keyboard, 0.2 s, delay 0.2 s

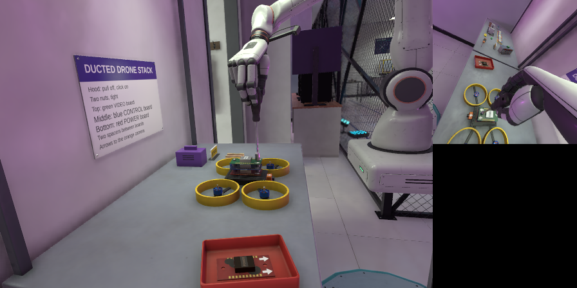R 120 69 821, 0 100 -2, -61 -2 -79, 26, tips 21 43 177, 33 91 178, 9 88 178, -15 61 80, -31 59 72. Base. Camera 1215, -2 25 97, 100 8 0

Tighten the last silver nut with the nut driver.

> f1 x15
